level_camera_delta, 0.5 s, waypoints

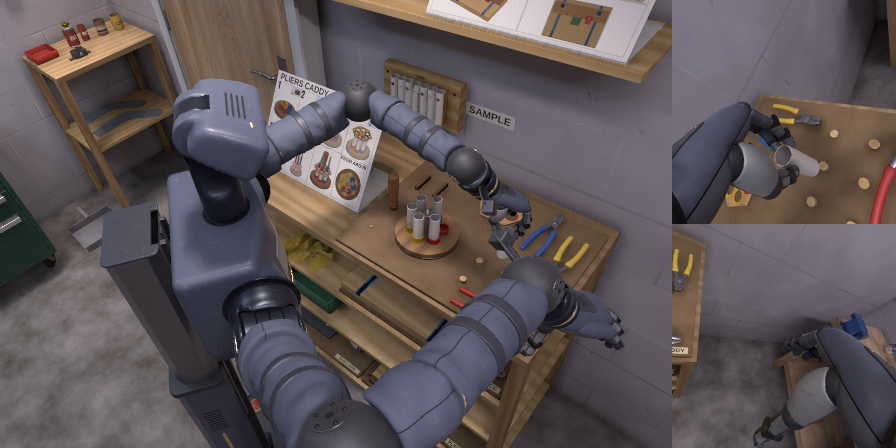R 290 698 421, 0 100 0, 96 0 27, 96, tips 15 -12 123, 21 106 124, 4 106 125, -13 107 122, -28 104 102. L 308 832 777, 1 100 -1, -99 1 -10, 18, tips 15 -31 124, 24 -64 125, 6 -64 125, -10 -43 56, -22 -42 51. Base. Camera 1004, -6 70 71, 100 9 0

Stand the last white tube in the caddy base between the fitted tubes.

R500500499 L430487602501500501484t502474490i498513496m500511495r500500500l501501501 B500500500
